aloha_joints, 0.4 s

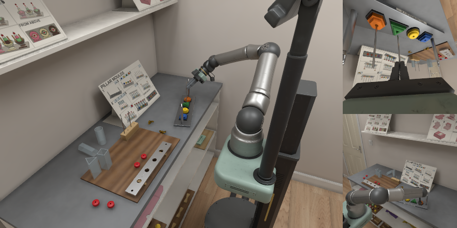R joints 97 57 64 96 4 53 -95, 469 -333 980, 56 55 -62, -70 71 -1, 3. Torso joints 508. Camera -29 874 1671, 38 -73 -57, -90 -43 -5
[1.699, 0.995, 1.117, 1.678, 0.064, 0.917, -1.662, 0.03, 0.508]

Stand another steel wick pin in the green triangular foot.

[1.686, 1.044, 1.085, 1.690, 0.042, 0.873, -1.693, 0.00, 0.508]
